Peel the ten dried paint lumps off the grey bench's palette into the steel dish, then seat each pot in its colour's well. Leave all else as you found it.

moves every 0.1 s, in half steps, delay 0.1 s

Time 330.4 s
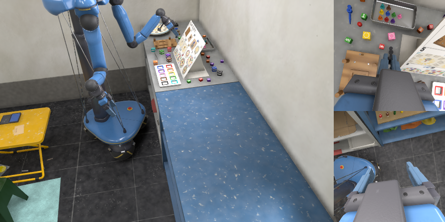C539 R404779598543590506514500401094e375749672 L514744800555583508515499401011e422746779

L596518538
L603524519
L605528505
L605528496
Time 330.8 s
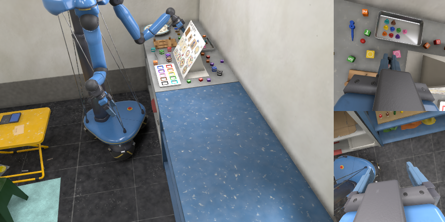C539 R404779598543590506514500401094e375749672 L535748810555583508515500401011e437741785

L605528491
L607530490
L606530488
L602532490
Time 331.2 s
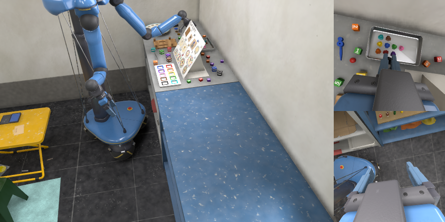C539 R404779598543590506514500401094e375749672 L558755810555583508516500401011e453732786

L589542490
L571552490
L540552491
L512540492
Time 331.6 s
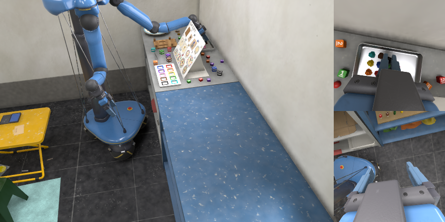C539 R404779598543590506514500401094e375749672 L578764809555583509516500401011e467719787

L501522493
hold
hold
hold
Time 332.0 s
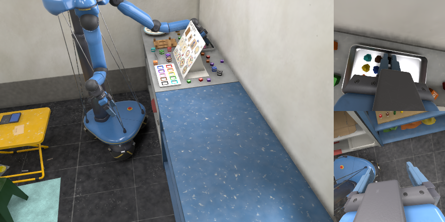C539 R404779598543590506514500401094e375749672 L579770808556583509516500401011e468718787

hold
hold
L499500498501500502512
hold
L500500500500500500500
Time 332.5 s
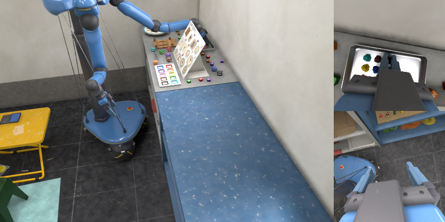C539 R404779598543590506514500401094e375749672 L579770808555583509516500401011e469718787

hold
hold
hold
L498488501
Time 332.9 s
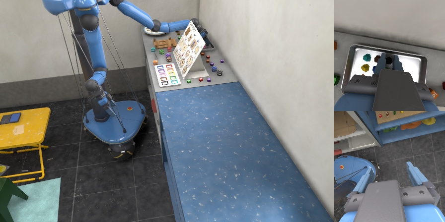C539 R404779598543590506514500401094e375749672 L579770808555583509516500401023e469717787

L495466503499500503500
L474460510498498505523
L441470524498498510500
L415486535498496514500
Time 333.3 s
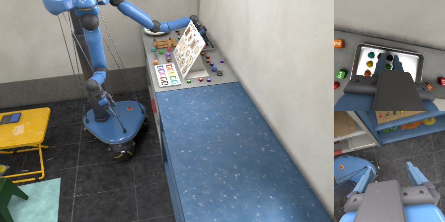C539 R404779598543590506514500401094e375749672 L575764810552585509517500401023e467719788

L407494541496496515500
L405502542496496515500
L402504541497496517500
L402504541497498517500
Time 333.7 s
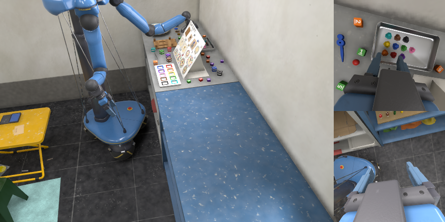C539 R404779598543590506514500401094e375749672 L554763818543590508519499402046e457728790

L404502540496498515500
L416506537498496514500
L435514527499496512500
L461514517500498509500
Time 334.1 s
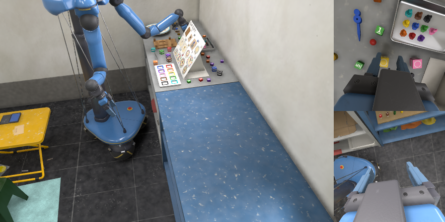C539 R404779598543590506514500401094e375749672 L535763826533594507522500402046e447734793

L484508508500500504500
hold
hold
hold
L497516499500502500500
